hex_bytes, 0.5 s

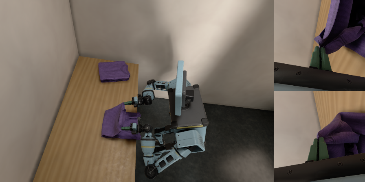R 89 1232 760, -94 33 -7, 33 94 1, 2. L 81 1239 523, -93 35 8, 35 94 -3, 2. Base. Camera 1436, 13 80 59, 99 -16 0

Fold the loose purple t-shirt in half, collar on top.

800800800800800800FF3800800800800800800FFF5067D0800
